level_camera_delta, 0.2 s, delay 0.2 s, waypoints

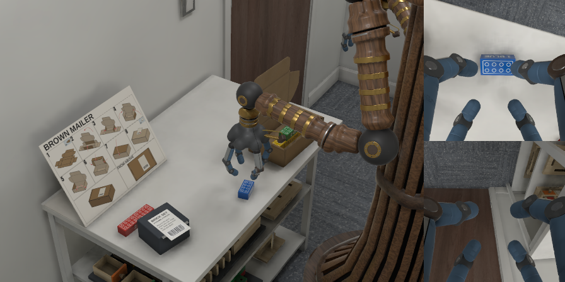R 572 1281 2313, -34 94 7, -91 -31 -26, 66, tips 0 -43 179, 43 0 179, 0 43 179, -42 0 179. L 103 1339 1630, 0 100 0, 42 0 -91, 68, tips 0 44 179, 44 0 179, 0 -43 179, -43 0 179. Base. Camera 1445, -1 60 80, 100 1 0

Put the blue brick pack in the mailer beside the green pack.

R501500500500500500499t500500500i500500500m500499500r500500500 L499556496499501499501t500500500i500500500m500500501r500500500 B500500500
